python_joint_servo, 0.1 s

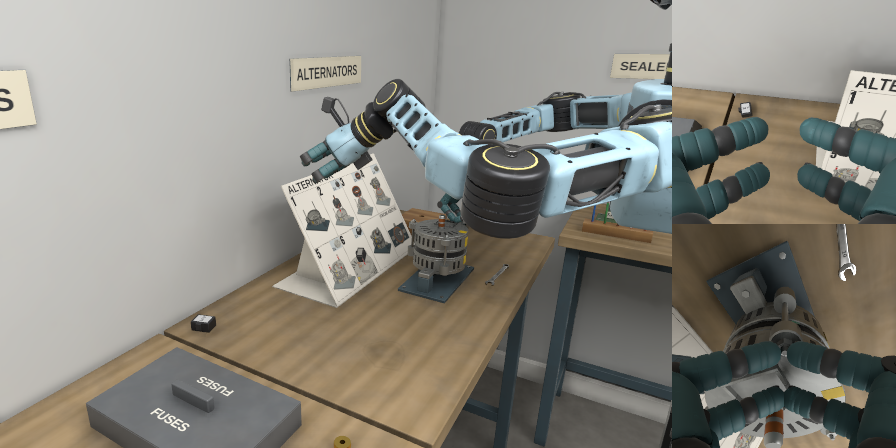R joints 82 40 -93 108 81 -74 -89, 451 -87 139, 7 16 -99, -92 38 -1, 3, tips 19 -10 109, 19 10 108, -19 6 110, -19 -7 110. L joints 76 62 -65 108 -134 70 -36, 627 299 331, 79 9 -61, 12 -99 0, 18, tips 19 17 109, 19 -17 109, -19 -18 109, -19 17 108. Torso joints 787. Base. Camera 83 1064 565, 50 -79 -34, -84 -54 0
right.servo_j([1.427, 0.704, -1.618, 1.886, 1.413, -1.299, -1.556])
right.gripper.move(0.003)
right.move_thumb(0.019, -0.010, 0.109)
right.move_index(0.019, 0.010, 0.108)
right.move_middle(-0.019, 0.006, 0.110)
right.move_ring(-0.019, -0.007, 0.110)
left.servo_j([1.318, 1.079, -1.142, 1.889, -2.342, 1.222, -0.630])
left.gripper.move(0.018)
left.move_thumb(0.019, 0.017, 0.109)
left.move_index(0.019, -0.017, 0.109)
left.move_middle(-0.019, -0.018, 0.109)
left.move_ring(-0.019, 0.017, 0.108)
torso.move(0.787)
base.move(0.000, 0.000, 0.000)

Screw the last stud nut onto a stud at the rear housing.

right.servo_j([1.426, 0.704, -1.618, 1.886, 1.409, -1.299, -1.537])
right.gripper.move(0.000)
right.move_thumb(0.019, -0.006, 0.107)
right.move_index(0.019, 0.005, 0.106)
right.move_middle(-0.019, 0.004, 0.106)
right.move_ring(-0.019, -0.005, 0.106)
left.servo_j([1.319, 1.078, -1.142, 1.888, -2.342, 1.222, -0.631])
left.move_index(0.019, -0.018, 0.108)
left.move_ring(-0.019, 0.017, 0.109)
